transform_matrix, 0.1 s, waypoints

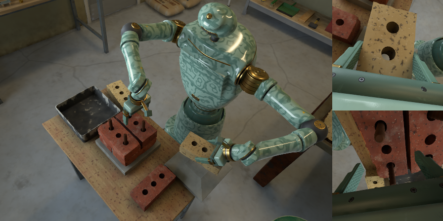R 581 -37 926, 2 -11 -99, 100 1 2, 103. L 467 278 888, 13 -70 -70, -98 -19 1, 92. Base. Camera 981 447 1762, -49 -39 -78, -70 71 9
right matrix: -0.005 1.000 0.020 0.581 0.994 0.007 -0.110 -0.037 -0.110 0.020 -0.994 0.926; gripper: 0.103
left matrix: 0.144 -0.981 0.131 0.467 -0.685 -0.195 -0.702 0.278 0.714 0.011 -0.700 0.888; gripper: 0.092
base: 0.000 0.000 0.000

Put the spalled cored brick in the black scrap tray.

right matrix: -0.005 1.000 0.020 0.580 0.994 0.007 -0.110 -0.038 -0.110 0.020 -0.994 0.927
left matrix: 0.141 -0.982 0.126 0.464 -0.687 -0.189 -0.702 0.281 0.713 0.012 -0.701 0.851; gripper: 0.082
base: 0.000 0.000 0.001
